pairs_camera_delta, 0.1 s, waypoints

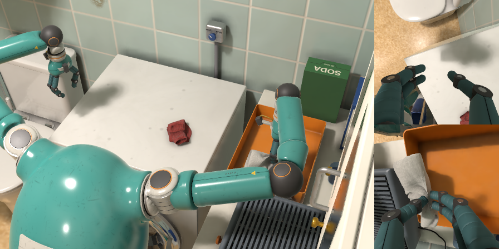R 285 101 1567, -5 81 59, 38 -53 76, 1, tips 0 -25 143, 12 -7 143, -12 -6 143. L -438 -132 1765, 3 68 73, 70 -54 47, 43, tips 0 30 146, 12 -30 146, -12 -29 147. Base. Camera 2181, -3 -69 -72

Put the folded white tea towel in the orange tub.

R: position x=+8 y=-7 z=+19 rotation rx=-2.0 ry=-0.4 rz=+0.5 grip=-1 thumb thumb_x=+0 thumb_y=+24 thumb_z=-9 index index_x=+0 index_y=-14 index_z=-9 middle middle_x=+0 middle_y=-17 middle_z=-11 | L: position x=+1 y=+0 z=+0 rotation rx=+0.0 ry=-0.3 rz=-0.7 thumb thumb_x=+0 thumb_y=+0 thumb_z=+0 middle middle_x=+0 middle_y=+0 middle_z=+0 | base forward=+0 left=+0 turn_left=+0.0
